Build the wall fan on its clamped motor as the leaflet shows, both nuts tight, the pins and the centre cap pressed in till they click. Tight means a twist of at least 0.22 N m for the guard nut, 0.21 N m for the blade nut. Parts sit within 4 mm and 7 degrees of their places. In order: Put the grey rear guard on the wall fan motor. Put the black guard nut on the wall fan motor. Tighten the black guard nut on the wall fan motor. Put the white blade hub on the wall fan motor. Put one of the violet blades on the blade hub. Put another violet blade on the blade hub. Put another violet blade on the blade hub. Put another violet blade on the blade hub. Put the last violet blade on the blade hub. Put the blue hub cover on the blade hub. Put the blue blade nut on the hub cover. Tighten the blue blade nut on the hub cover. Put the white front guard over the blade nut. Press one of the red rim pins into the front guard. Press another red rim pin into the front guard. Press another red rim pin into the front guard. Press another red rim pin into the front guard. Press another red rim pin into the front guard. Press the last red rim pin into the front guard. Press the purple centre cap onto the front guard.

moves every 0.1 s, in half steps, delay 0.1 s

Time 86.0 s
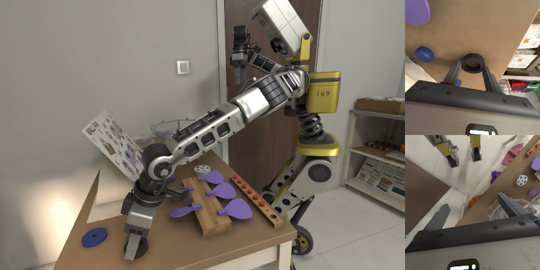C516 R544512495500600500461500408110e563474562 L454592342462593498504499400050e536515372

L507450554501492499500
L507456582500490500500
L505456593500488500500
L505454593500486500500
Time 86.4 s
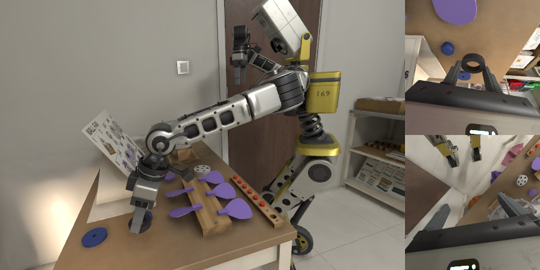C516 R544512495500600500461500408110e563474562 L455582354463593496509500400050e545513366

L508456593500486500500
L509458595501486501500
L509460595501486499500
L506460595501488499500
